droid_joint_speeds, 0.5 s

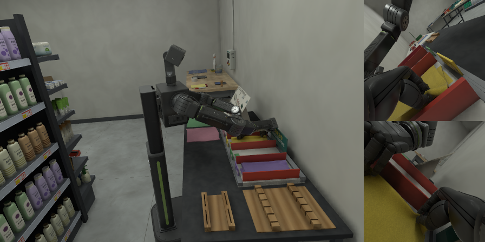R joints 61 22 -67 45 117 -56 -79, 635 -88 53, 8 28 -96, 24 93 29, 1, tips 13 26 104, 18 40 105, 3 39 105, -10 38 102, -24 40 92. L joints 64 20 -87 76 114 -51 -69, 474 -58 48, -6 -21 -98, 24 95 -21, 0, tips 13 -27 104, 18 -41 105, 4 -38 105, -10 -38 102, -24 -40 92. Torso joints 744. Base. Camera -174 -1388 782, 18 91 -37, 97 -23 -10

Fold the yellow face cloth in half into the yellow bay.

[0.01, 0.00, -0.01, 0.00, 0.00, -0.02, 0.02, 1.00, -0.007, -0.054, 0.028, 0.004, 0.050, 0.020, -0.001, 0.037, 0.010, 0.000, 0.020, 0.002, 0.000, 0.024, 0.002, 0.01, 0.01, 0.00, 0.02, 0.00, 0.00, 0.02, 1.00, -0.008, 0.056, 0.030, 0.005, -0.053, 0.021, -0.002, -0.040, 0.011, 0.000, -0.023, 0.000, 0.000, -0.021, 0.000, 0.000, 0.000, 0.000, 0.000]
